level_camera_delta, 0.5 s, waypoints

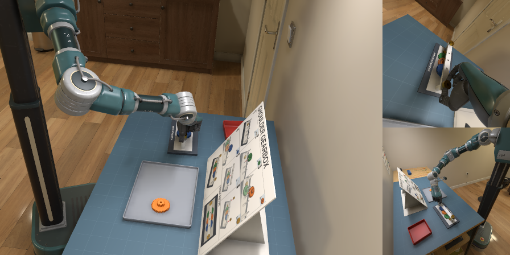R 25 737 1005, 0 100 -1, 24 0 97, 9, tips 18 30 106, 18 63 107, 7 45 63, -10 43 56, -22 41 51. Base. Camera 801, 4 57 82, 100 -7 0

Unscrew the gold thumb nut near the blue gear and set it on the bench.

R500497501500492500491t499507497i501491496m500500500r500500500l501499501 B500500500
